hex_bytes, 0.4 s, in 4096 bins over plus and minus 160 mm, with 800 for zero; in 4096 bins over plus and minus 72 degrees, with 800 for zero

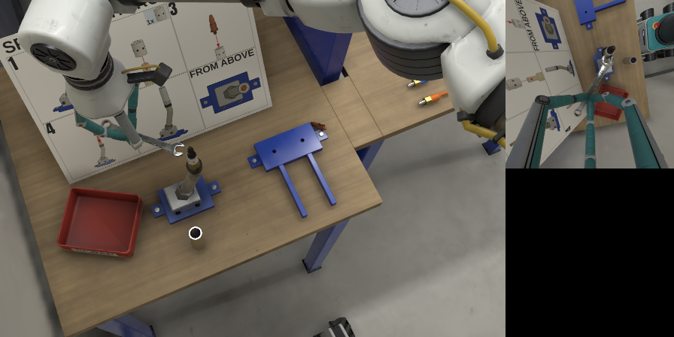R -185 768 358, 2 100 5, -37 5 -93, 0, tips 0 -10 198, 4 3 199, -3 3 198. Camera 980, 1 93 37, 100 -1 0

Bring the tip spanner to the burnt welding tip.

87D7E68207FE80080FBAE800800800800800800800800800
